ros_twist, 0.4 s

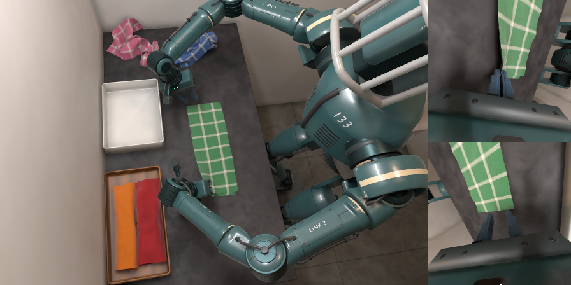R 439 -252 64, -43 7 -90, 90 -4 -43, 28. L 428 77 27, -51 -21 -84, -86 5 51, 3. Camera 511 372 1063, -12 -40 -91, -99 15 6

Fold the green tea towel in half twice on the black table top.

right_twist: {linear: {x: -0.027, y: 0.027, z: 0.056}, angular: {x: -0.20, y: -0.19, z: -0.40}}
right_gripper: {position: 0.033}
left_twist: {linear: {x: 0.003, y: -0.009, z: 0.027}, angular: {x: 0.10, y: 0.01, z: -0.01}}
left_gripper: {position: 0.005}
